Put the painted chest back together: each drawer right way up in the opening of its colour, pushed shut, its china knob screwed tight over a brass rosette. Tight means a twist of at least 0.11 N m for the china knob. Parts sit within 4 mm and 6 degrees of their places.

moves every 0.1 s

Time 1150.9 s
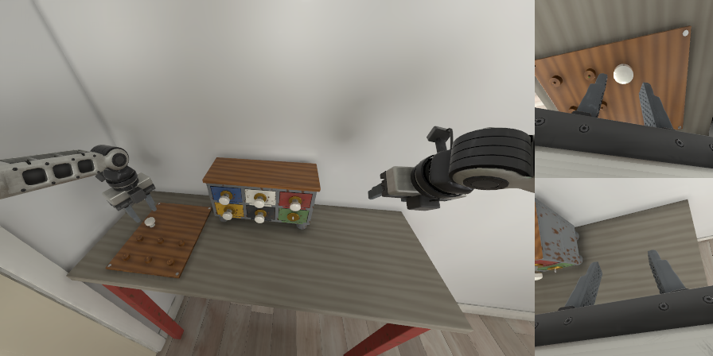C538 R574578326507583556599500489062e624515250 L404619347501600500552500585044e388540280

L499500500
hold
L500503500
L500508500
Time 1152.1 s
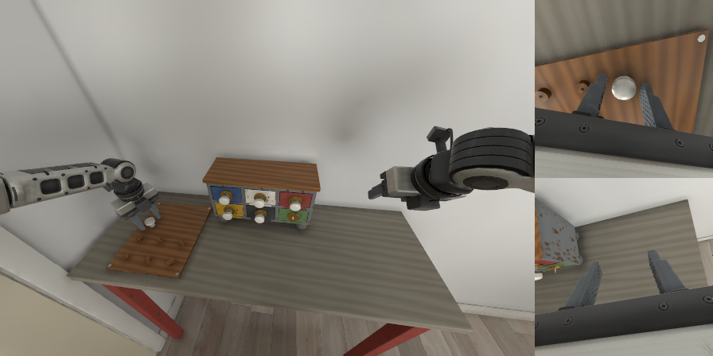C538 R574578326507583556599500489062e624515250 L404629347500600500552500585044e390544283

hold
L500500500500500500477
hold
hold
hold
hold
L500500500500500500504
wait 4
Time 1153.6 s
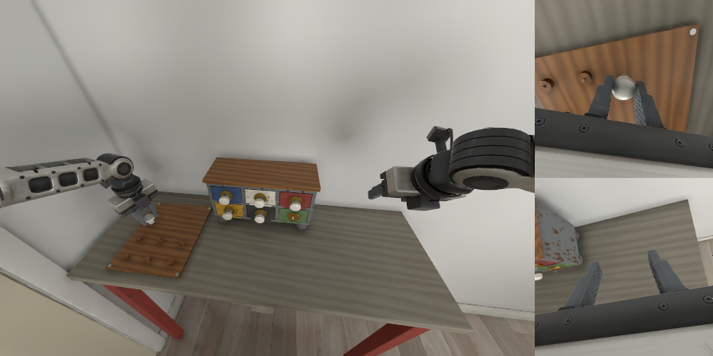C538 R574578326507583556599500489062e624515250 L408623346500600505550496586028e388542279

L553486486520490496500
L559494485522489494500
L563498484523489493500
L564498484523489492500e502506503
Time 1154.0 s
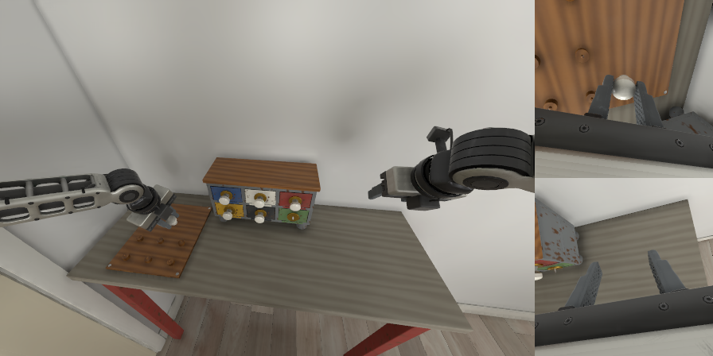C538 R574578326507583556599500489062e624515250 L428619341503595532537469587028e383541272

L563498484523489491500
L563498486523490490500
L562498487522491489500
L561497489523491488500
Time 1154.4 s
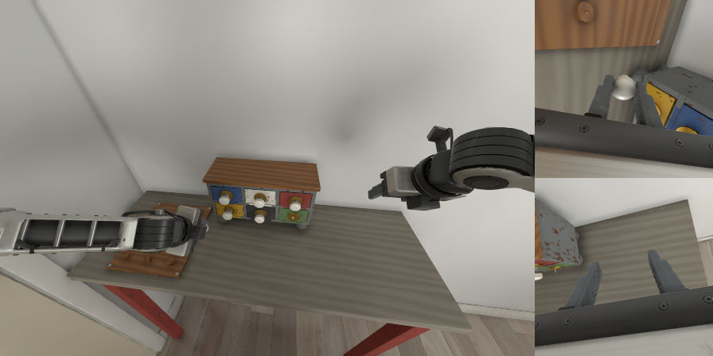C538 R574577326507583556599500489062e624515250 L459618333508575565516434574028e389550280

L562497490523492487500e542546529
L563496490523492487500e552551526
L564496492523493486500e559552519
L565496494524494486500e564550511
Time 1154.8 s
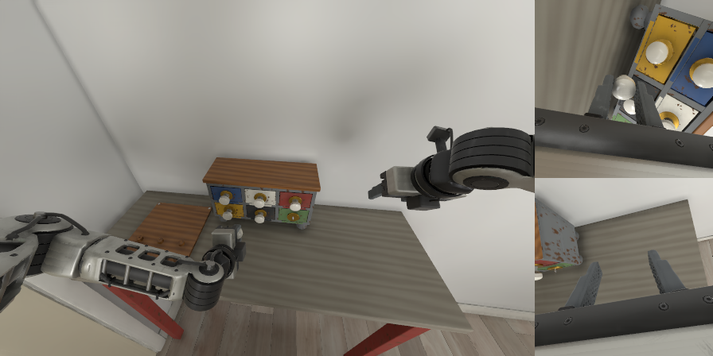C538 R574577326507583556599500489062e624515250 L485617329511547587494413548028e411572290

L565495496524495485500e566543504
L564495498523497485500e566535498
L560495503521498486500e562525496
L553496508518499488500
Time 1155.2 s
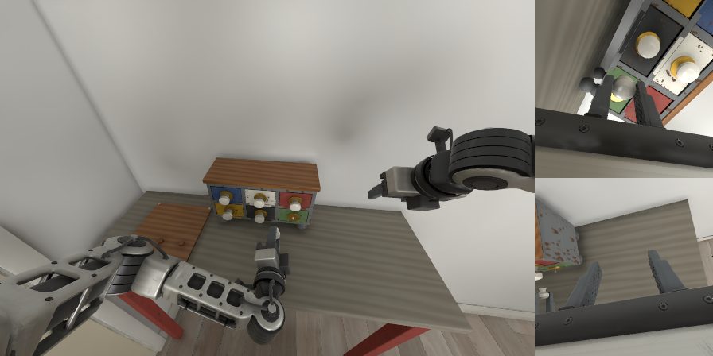C538 R574578326507583556599500489062e624515250 L509616328512517598474405519028e439587290

L536497513512500492500
L519498516506501496500
L507499512
hold
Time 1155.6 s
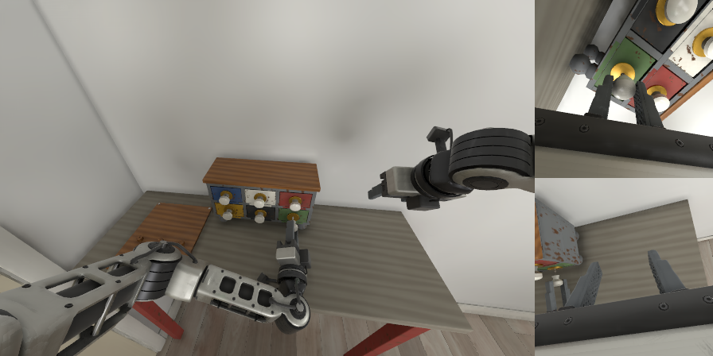C538 R574578326507583556599500489062e624515250 L523614333512500599464407504028e449589289

hold
hold
L500500501
L500501503
L500501505
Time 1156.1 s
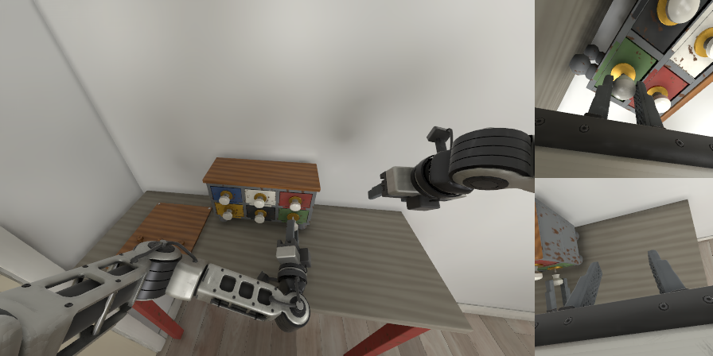C538 R574578326507583556599500489062e624515250 L523615334512500599464407505028e449589290

L501500506
L501500506
L501500505
L500500505
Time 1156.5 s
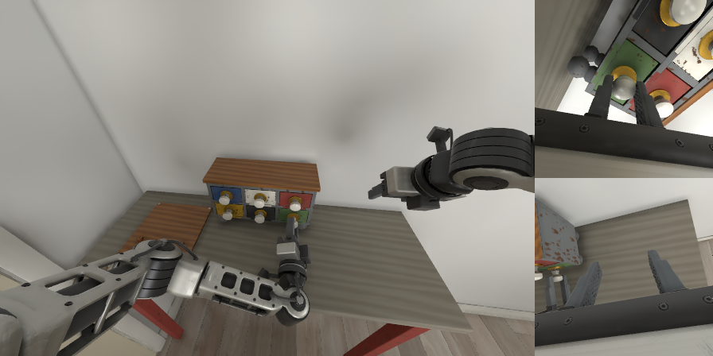C538 R574578326507583556599500489062e624515250 L523615337512500599464407505028e450589290

L500500505
L500500503
hold
L500500500
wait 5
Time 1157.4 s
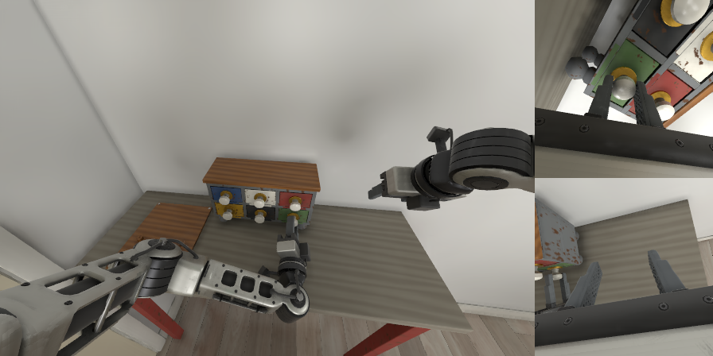C538 R574578326507583556599500489062e624515250 L523615338512500599464407504028e450588290

L500500500503500523500
L500500500506500546500
L500500500506500556500e509485514
L500500500507500556500
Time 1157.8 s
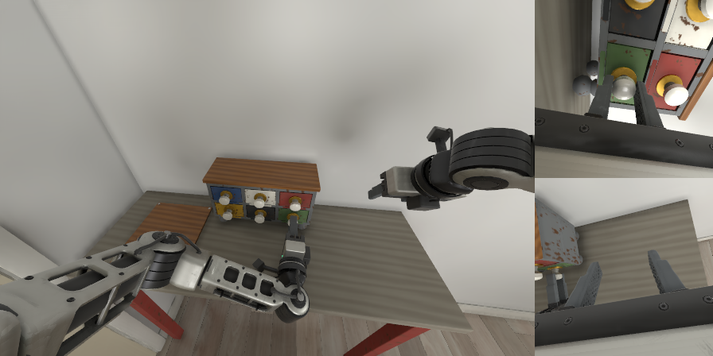C538 R574578326507583556599500489062e624515250 L523614338512500599517401498028e452585294

L500500500507500556500
L500500500507500556500e513483512
L501501500507500556500
L500501501507500556500e510488507
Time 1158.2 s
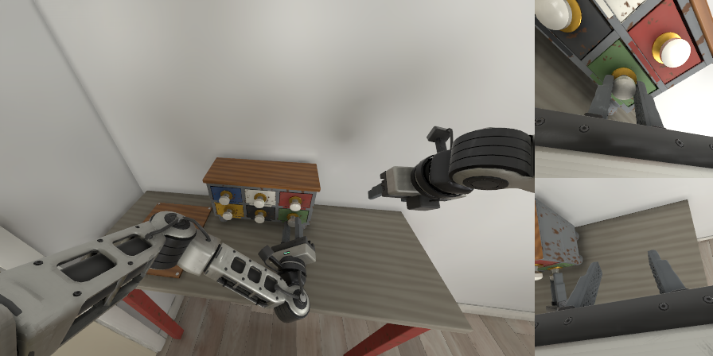C538 R574578326507583556599500489062e624515250 L523614338512499599584447489028e457578299

L500501501506500556500e503496502
L500501501506500557500e499500500
L500501501507500557500e499501500
L500501501507500556500e501499501
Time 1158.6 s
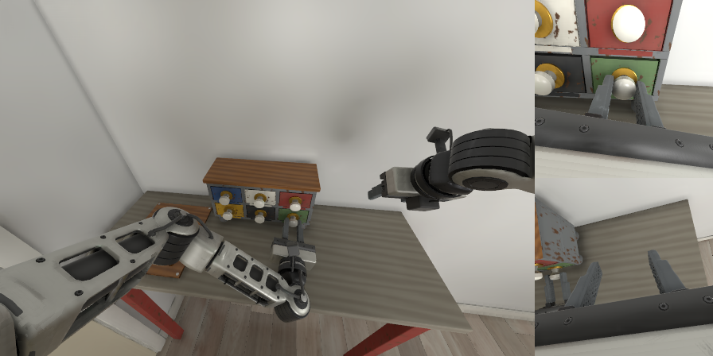C538 R574578326507583556599500489062e624515250 L523614338512500599595528488028e458577300

L500501501506500556500e501498501
L500501501506500556500e500499501
L500501501507500556500e499501500
L500501501507500557500
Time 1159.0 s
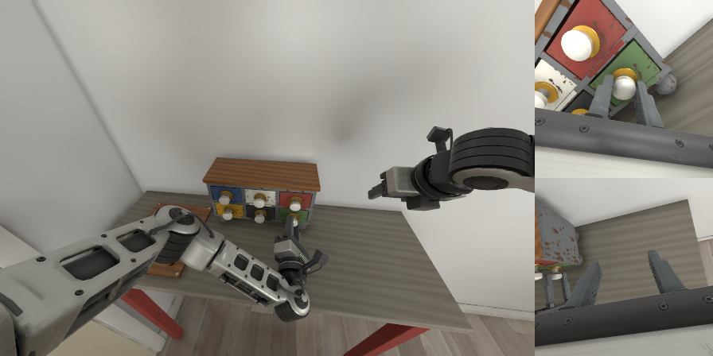C538 R574577326507583556599500489062e624515250 L524614338512500599544590495028e458576300

L500500501506500557500
L500500501506500556500
L500500501506500552500
L500501500505500548500e524476506
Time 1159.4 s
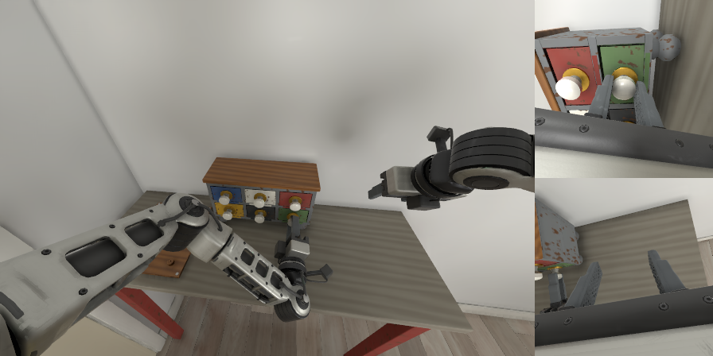C538 R574577326507583556599500489062e624515250 L524614338512500599464593504028e464569303

L500500500504500535500e527473505
L500500501502500517500
hold
hold
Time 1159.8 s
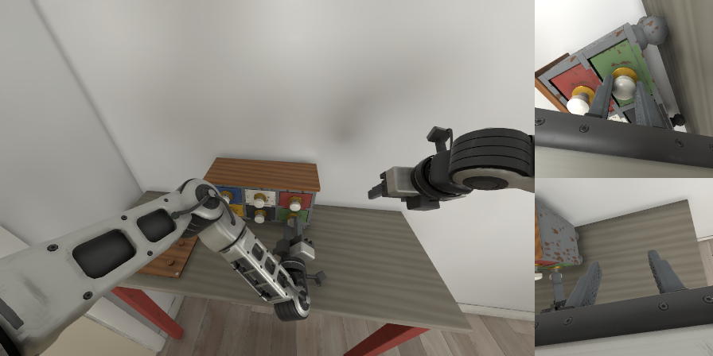C538 R574578326507583556599500489062e624515250 L523615338512500599436577508028e471563304

L500500501500500499510
L500500501500500499508
hold
hold
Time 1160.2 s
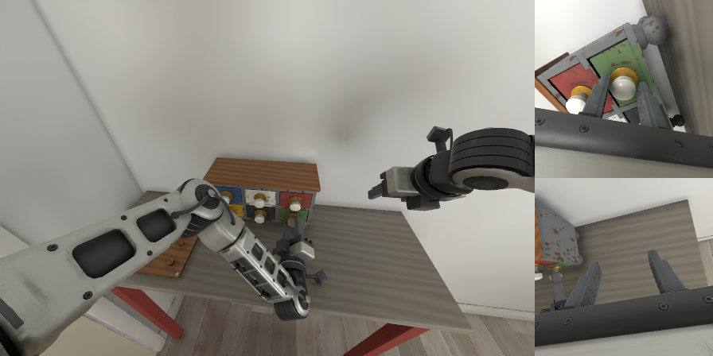C538 R574578326507583556599500489062e624515250 L523615338512500599437577508036e471563304

L500500499499500495500
L500500499497500475500
L500500500494500455500
L500501500493500445500
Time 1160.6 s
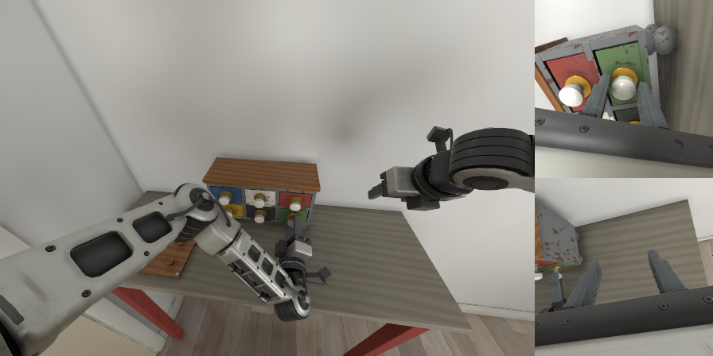C538 R574578326507583556599500489062e624515250 L523615338512500599458591505036e467566303

L501500499493500444500e471531489
L500500500494500444500
L498500501494500444500
L500500500494500444500
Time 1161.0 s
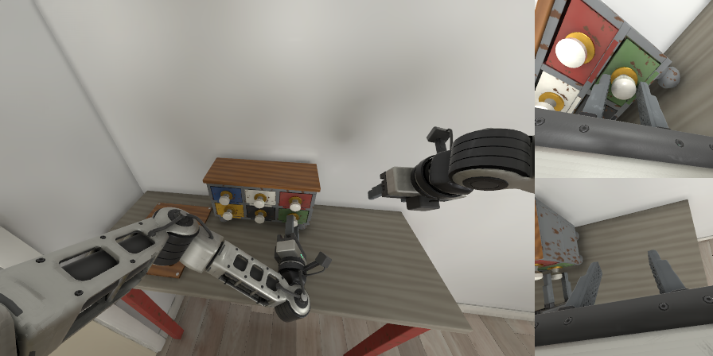C538 R574578326507583556599500489062e624515250 L523615338512500599539592495036e457578299

L501500500494500444500
L501500500494500444500
L500500500494500444500
L500500500493500444500
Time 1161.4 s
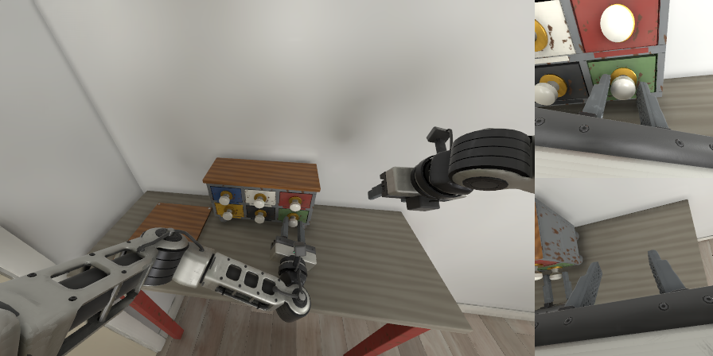C538 R574578326507583556599500489062e624515250 L524615338512500599597522489036e452586293

L500500500493500444500
L500500499494500444500e493512488
L500500499494500444500
L500500500493500443500
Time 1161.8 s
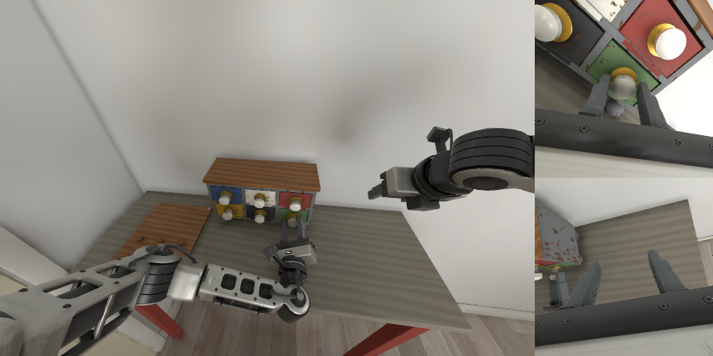C538 R574578326507583556599500489062e624515250 L524614338512500599581443490036e449591287

L500500500493500443500e496511487
L500500500494500444500
L500500500494500444500
L500500500493500444500e498509487
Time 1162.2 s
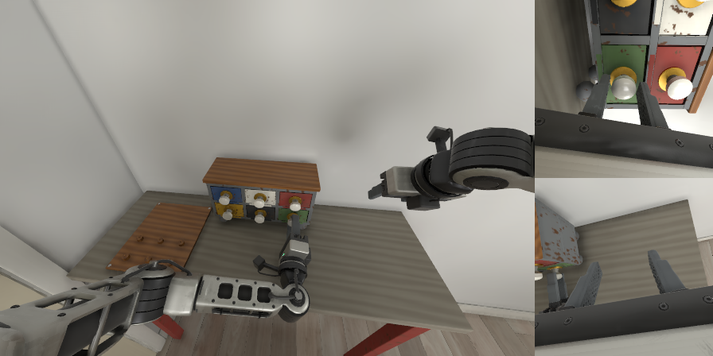C538 R574578326507583556599500489062e624515250 L524614338512500599511401498036e447596281

L500500500494500449487
L501500500497500469500
L500501499499500489500
hold
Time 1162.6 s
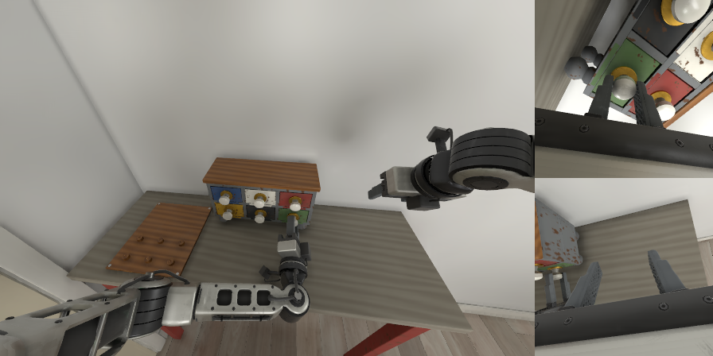C538 R574578326507583556599500489062e624515250 L524614338511499599464407504028e447598278

L500500500500501506500
L500500500502500526500
L500501500505500546500e502491513
L500501500506500555500
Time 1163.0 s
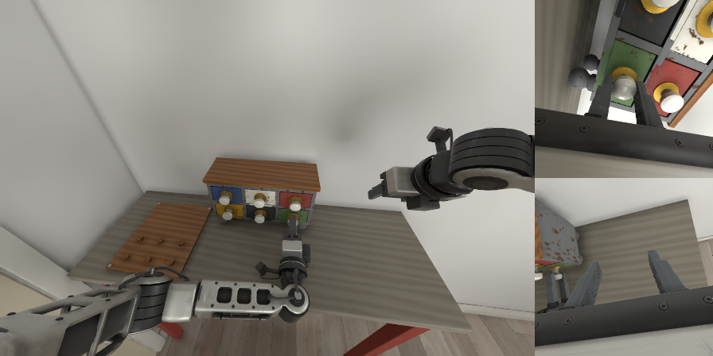C538 R574578326507583556599500489062e624515250 L524615338512500599498400500028e447597280

L500500500506500556500
L500500500506500556500e503489514
L500500500506500556500
L500500501507500556500
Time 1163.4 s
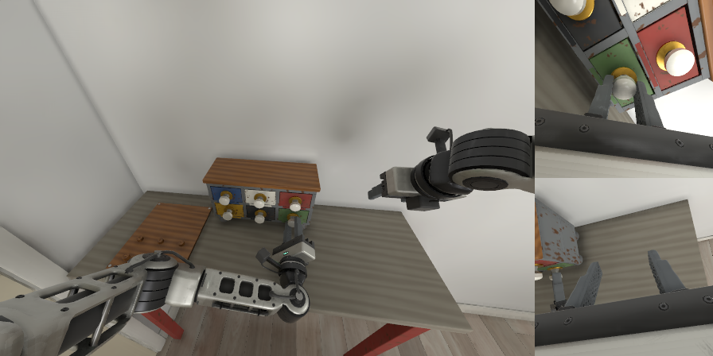C538 R574578326507583556599500489062e624515250 L524615338512500599573432491028e449592286

L500500501507500556500e506487515
L500500501507500557500
L500500500506500557500
L501500500506500556500
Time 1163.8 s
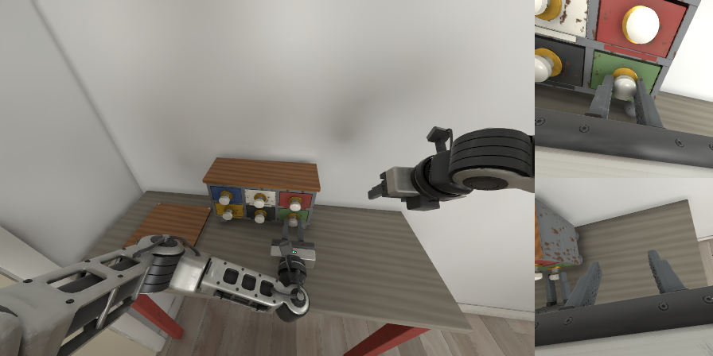C538 R574578326507583556599500489062e624515250 L523615338512500599599499488028e451587292

L501500500507500556500e510484514
L500500500507500556500
L500500501507500556500
L500500500507500556500
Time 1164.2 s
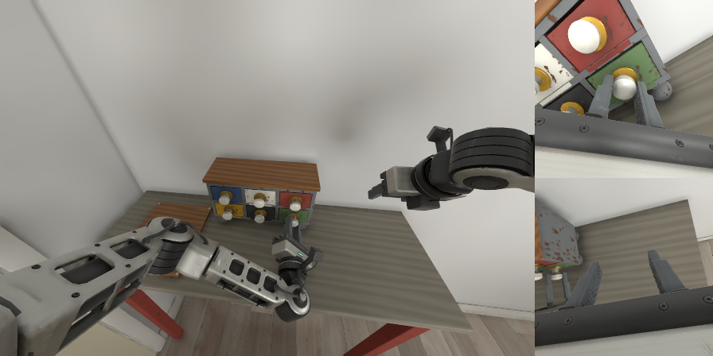C538 R574577326507583556599500489062e624515250 L524615338512500599559580493028e455580297

L500500500507500556500
L500500500506500556500e516480511
L500500500506500555500
L500500500506500552500
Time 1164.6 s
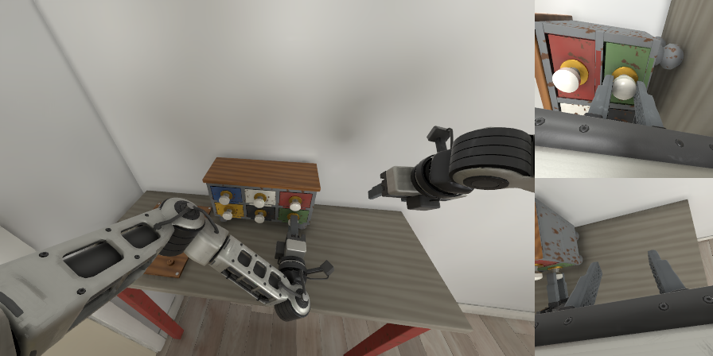C538 R574577326507583556599500489062e624515250 L524614338512500599481598502028e462572302

L501501500505500547500e526474507
L501501500504500533500e530471505
L500501500502500515500
L500501500500500504500
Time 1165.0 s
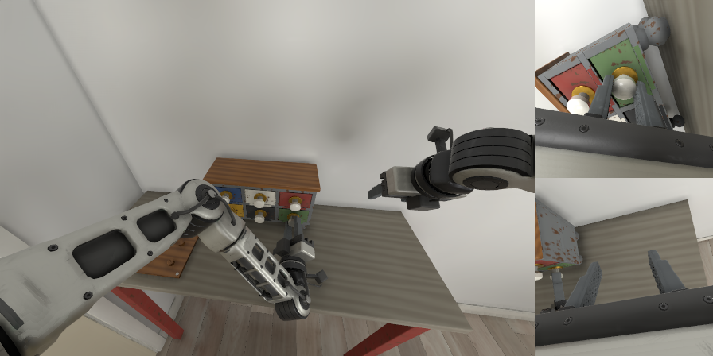C538 R574578326507583556599500489062e624515250 L524615338512499599437577508028e471563304

hold
L500501500499500500510
L500501500499500499508
hold
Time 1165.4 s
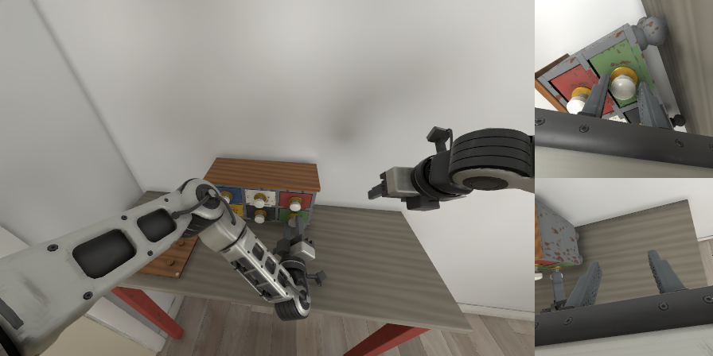C538 R574578326507583556599500489062e624515250 L524615338512500599436577508038e471563304

hold
hold
L500500500499500485500
L500500500496500463500
